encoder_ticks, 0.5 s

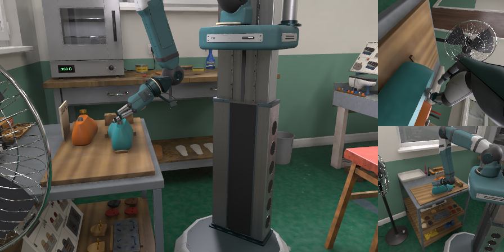R joints 26 69 130 -81 -66, 447 -217 118, 29 -75 -59, 93 36 0, 14, tips 15 26 124, 15 68 125, 7 43 73. Torso joints 832. Base. Camera 1130 513 369, -80 -53 -28, -55 84 -1
2344,2836,3525,1127,1294,14,15,26,124,15,68,125,7,43,73,832,0,0,2048

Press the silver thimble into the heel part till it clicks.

2341,2873,3489,1128,1293,15,16,26,124,15,68,125,6,43,74,832,0,0,2048
